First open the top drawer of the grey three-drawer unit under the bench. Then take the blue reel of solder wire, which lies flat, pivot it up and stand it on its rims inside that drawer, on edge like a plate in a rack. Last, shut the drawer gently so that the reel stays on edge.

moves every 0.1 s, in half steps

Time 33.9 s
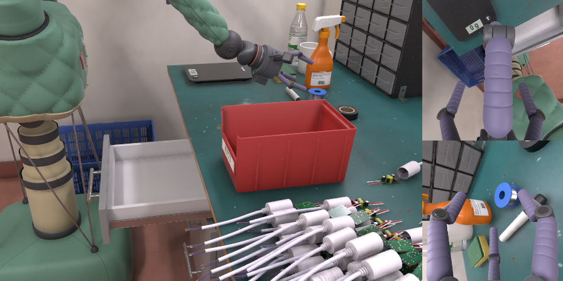C528 R565598531589541518496546411080e447513503 L479553567500600500519500402102e413448604

R506510500
hold
hold
hold
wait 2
R504502502
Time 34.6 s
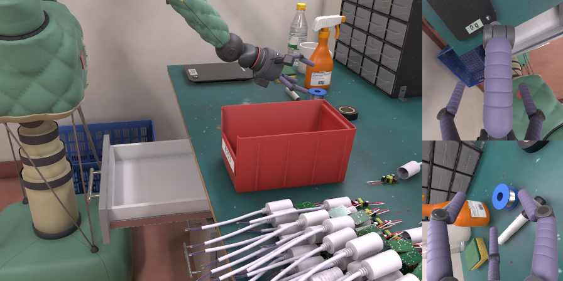C528 R566599531590541517496546411080e448515504 L479553567500600500519500402102e413448604

R510508505500500498495
R523516511
R533524514500500498492
R541530516
R545532514
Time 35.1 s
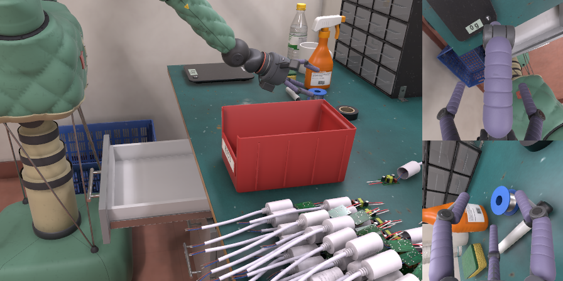C528 R571603532590540517497546411072e451522506 L479553567500600500519500402102e413448604

R541528512
R535522510
R522512507
R514506503500500500460
R506502502500500500460
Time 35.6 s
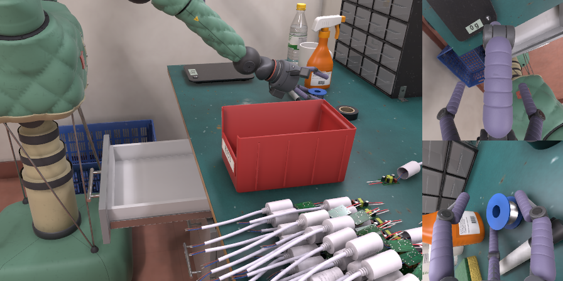C528 R578609534590540517497546411072e454531509 L479553567500600500519500402102e412448604

R500502500500500500460
hold
R496500500
R496498502500500500460
R496496502500500500460
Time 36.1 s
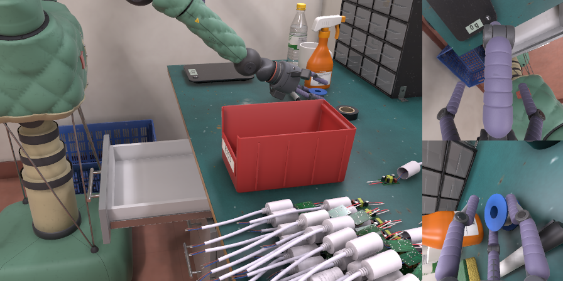C528 R579609534590540517497546411045e455532510 L479553567500600500519500402102e413448604

R496492502500500500490
R496484502500500500490
R492470500500498500490
R492456498
R490448499
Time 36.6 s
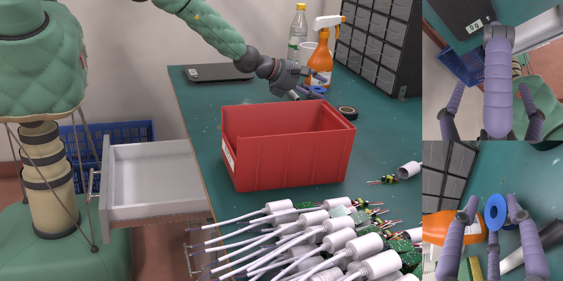C528 R578607534590540518497546411045e454529509 L479553567500600500519500402102e413448604

R490450501
R492458500
R494468500
R494480500
hold
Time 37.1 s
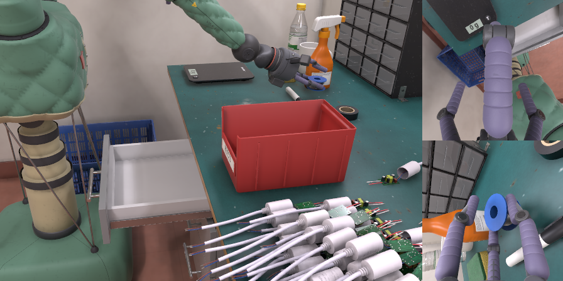C528 R577600534590541518497546411045e453522508 L479553567500600500519500402102e413448604

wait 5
R496494502
hold
hold
R498494502
hold
hold
R484494499498500502500
R468494498498500506500
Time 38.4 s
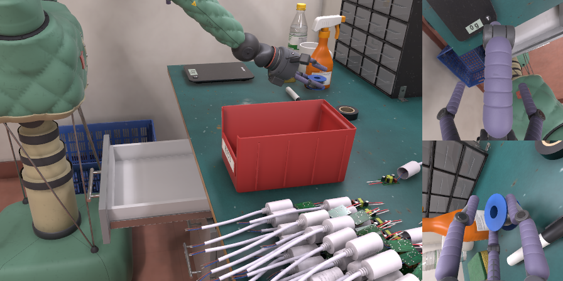C528 R576599534590541518497546411045e453522508 L479553567500600500519500402102e413448604

R442494493499498512500
R417494488499498518500
R391496483499496526500
R373498480500496530500
R361498479500494534500
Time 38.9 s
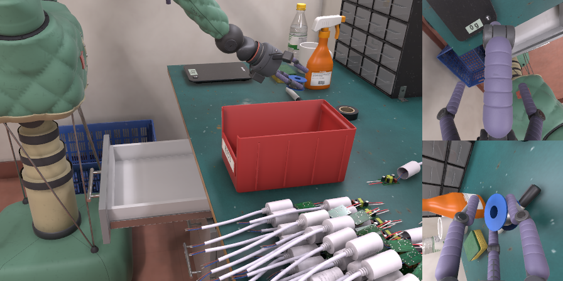C528 R559599531583552519493544411045e446508502 L479553567500600500519500402102e413448604

R357500477500494534500
R357498477500494534500
R357500477500494534500
R357498479498494534500
R355498479498494536500e437442477
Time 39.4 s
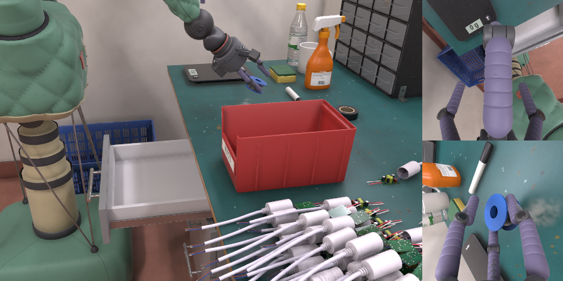C528 R530599526568570522486542410045e433491495 L479553567500600500519500402102e413448604

R355498479498494536500e439442477
R355498477500494536500e449438475
R355498477500494534500e466434470
R355498477500494534500e480430465
R355498477500494534500e486432465
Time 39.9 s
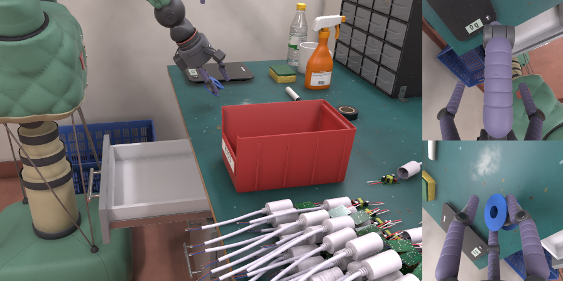C528 R501600522548585524480537409045e423477489 L479553567500600500519500402102e413448604

R355500477498494536500e494440466
R359512479498494536500e504456470
R363524479498494536500e512468469
R367542481498496536500e519496475
R371556483500496536500e521520477
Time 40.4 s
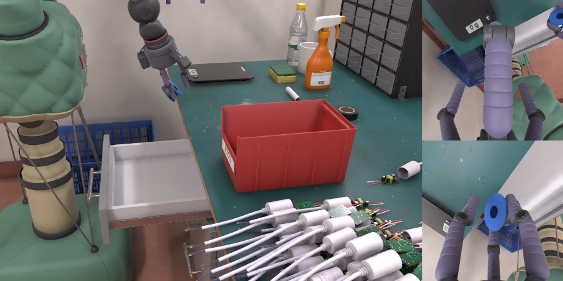C528 R473603517525594525476531408045e422468483 L479553567500600500519500402102e413448604

R377568482500496534500e521540479
R379576484500494534500e525552479
R391584485498494534500e531564482
R401590489498494534500e533578486
R421600490498494534500
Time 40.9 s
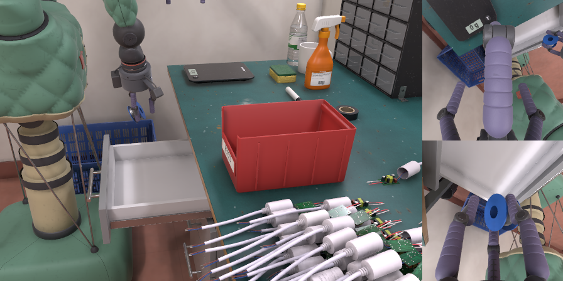C528 R449620514500597525472524407045e428479478 L479553566500600500519500402102e413448604

R436610493498494534500
R456620494498494534500
R468628498498494532500
R478630499498494532500
R482630501498496532500
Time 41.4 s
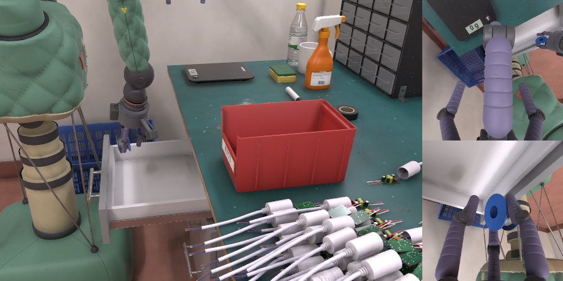C528 R439646512475594524472516406045e440505477 L479553566500600500519500402102e413448604

R488624501497496528500
R492616500497496524500
R494598500499496518500
R496578500499498512500
R498552500
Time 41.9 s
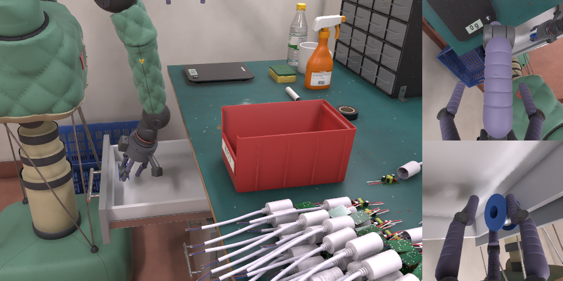C528 R438670512458588522472511405045e446532479 L479553567500600500519500402102e412448604

R498534502
R498518500500500500500
R500510500500500500518
R498500500
hold
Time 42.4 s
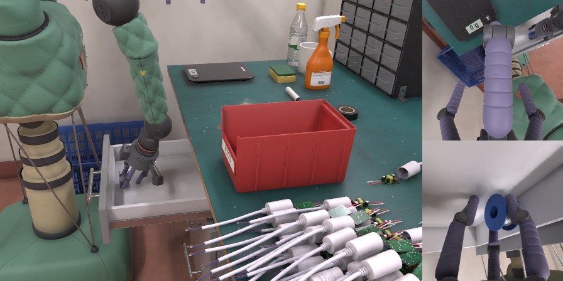C528 R438675512457588522472510405046e446538480 L479553567500600500519500402102e413448604

hold
hold
hold
hold
hold
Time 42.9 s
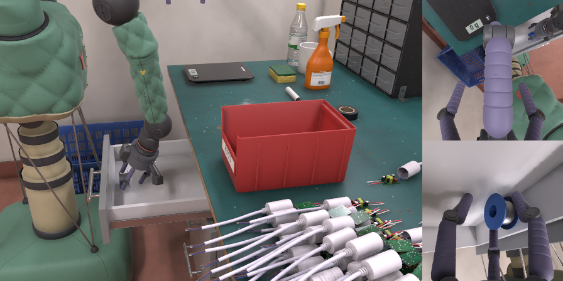C528 R438675512457588522472510405063e446538480 L479553567500600500519500402102e413448604

hold
hold
hold
R500498500
hold
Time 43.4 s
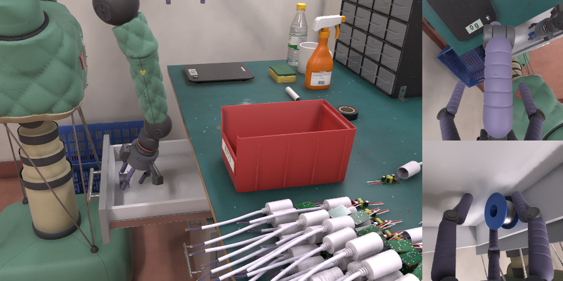C528 R438675512457588522472510405063e446538480 L479553567500600500519500402102e413448604

hold
hold
hold
hold
R500490500
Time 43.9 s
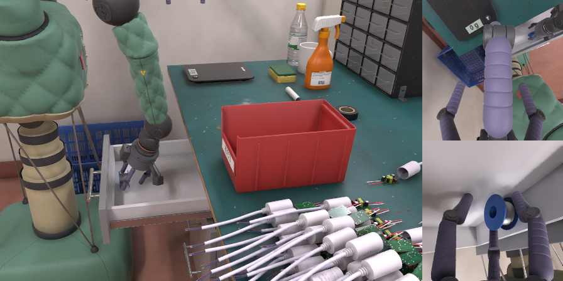C528 R438675512457588522472510405063e446538480 L479553567500600500519500402102e413448604

R500480496500500502500
R500466492
R499454486500502500500
R499440486500508496500
R497430484498514492500
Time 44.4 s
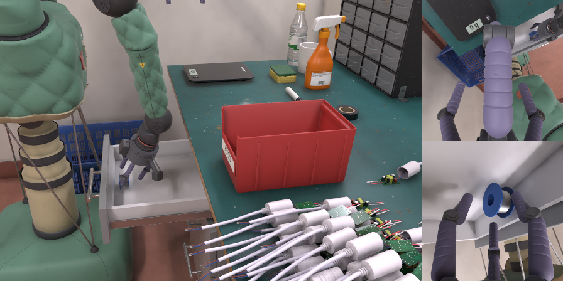C528 R438669510457588523470510405063e446532478 L479553567500600500519500402102e413448604

R495424488495522488500e473416477
R492422492495528484500
R486424495495534482500
R480428497497538480500
R470440494497540478500
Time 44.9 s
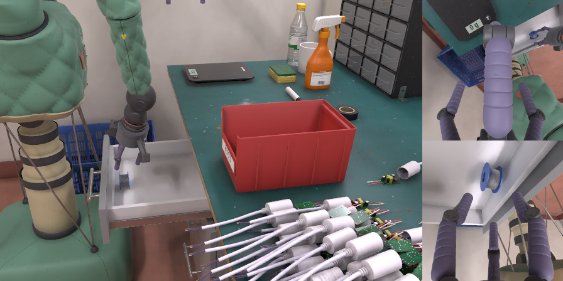C528 R436654508473592527453511412063e439513472 L479553567500600500519500402102e413448604

R460452494499540478491
R446470493501542480500
R435482491501542480487
R429492488503542480500
R425494488503540480500
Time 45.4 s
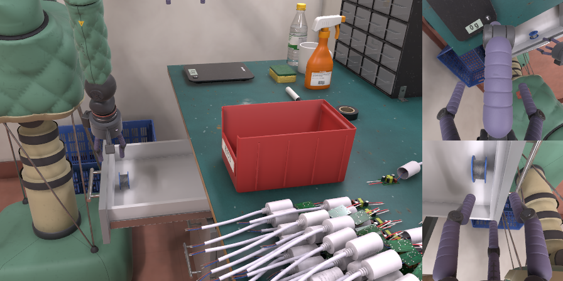C528 R426647506496595531431520430051e423505465 L479553566500600500519500402102e413448604

R425498488505540480500
R425500488507540480500
R431508487509542480500
R437518489511542481500
R447532489511540481500
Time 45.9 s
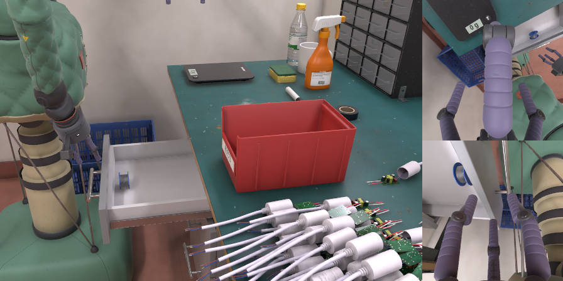C528 R411649503520592535418535454050e406512451 L479553567500600500519500402102e413448604

R455544490513538481500
R463550490513536481500
R470548492511532483500
R478536493509524488500
R484524497506516492500
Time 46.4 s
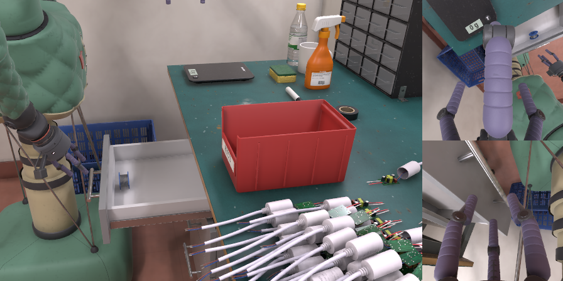C528 R404659501539585535415548479050e387529441 L479553566500600500519500402102e413448604

R492512498
R494504500
R498500500500502500500
hold
hold
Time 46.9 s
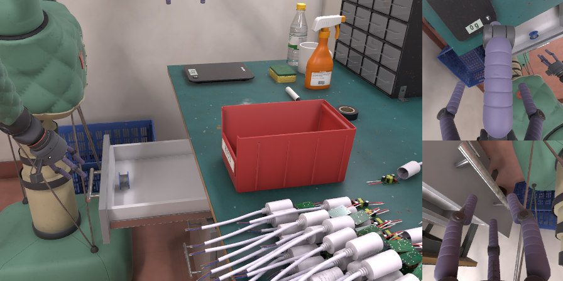C528 R403660501542584535415550483050e384532440 L479553567500600500519500402102e413448604

hold
R502504502
R506512506
R513526511
R519538517
R523548523
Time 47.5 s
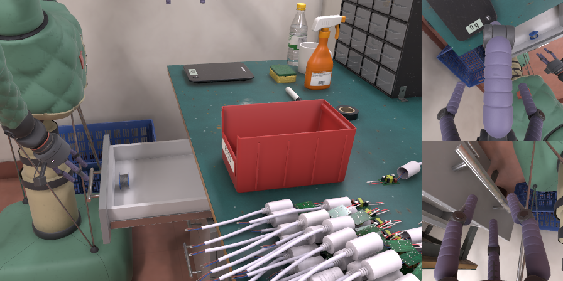C528 R405664502542584535415550483050e387536442 L479553567500600500519500402102e413448604

R527552523
R525546521
R521538519
R513526513
R508516510
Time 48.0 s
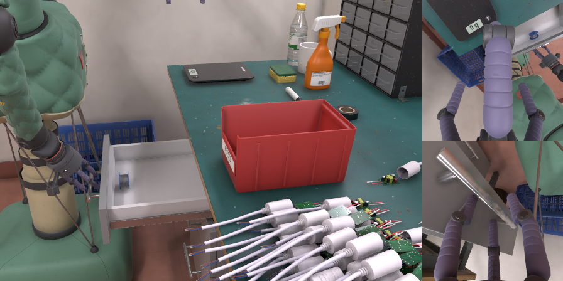C528 R410674506542584535415550483050e393546446 L479553567500600500519500402102e413448604

hold
R500502502
hold
R498498500500500500460
R498496500500500500460
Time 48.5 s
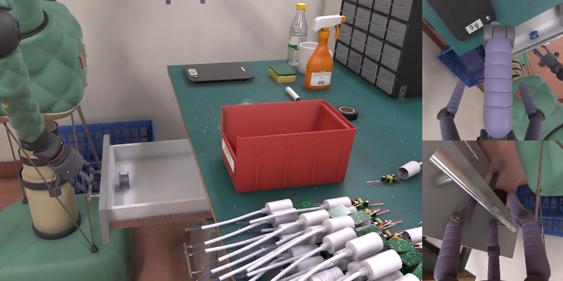C528 R410675507542584535415550483050e393547447 L479553567500600500519500402102e413448604

R500496500500500500460
hold
hold
R498498502498500500460
hold
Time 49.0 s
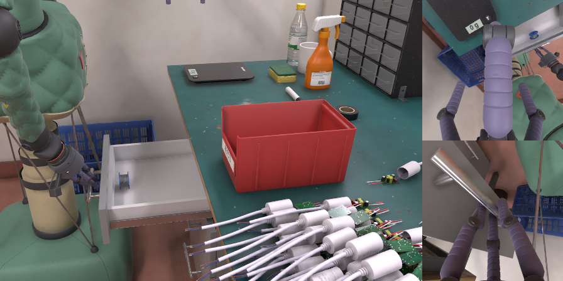C528 R410675507542584535415550483020e393547447 L479553566500600500519500402102e413448604

hold
R498498502
R504498502
R512498503
R526498507
R543498510
R559498513
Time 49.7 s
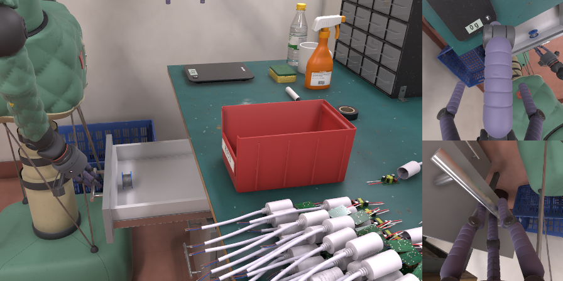C528 R414675507542584535415549483020e397546448 L479553566500600500519500402102e413448604

R571498516
R585498518
R593498519
R599498521
R601498521
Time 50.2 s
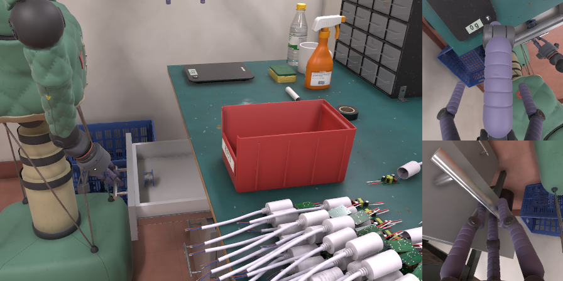C528 R431675511542584534414549483020e414544456 L479553567500600500519500402102e413448604

R601498521
R601498521e576492544 Le500502500
R599498521
R601498521
R601498521
